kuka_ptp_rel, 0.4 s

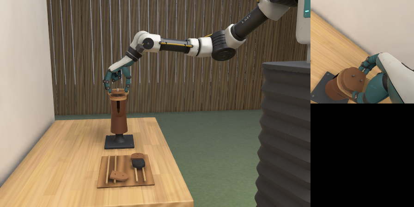R joints 10 56 83 49 -59 9, 471 -589 230, 1 -2 -100, 97 -23 1, 49, tips 14 15 124, 24 79 126, 6 79 126, -10 43 56, -22 42 51. Torso joints 448. Base. Camera 731 650 420, -31 -93 -20, -95 32 0

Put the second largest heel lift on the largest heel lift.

PTP_REL {A1 0.10, A2 -1.01, A3 -1.01, A4 -0.59, A5 0.67, A6 -0.80}
GRIP(34.1)
SET_thumb({thumb_x 1.1, thumb_y 0.0, thumb_z 0.0})
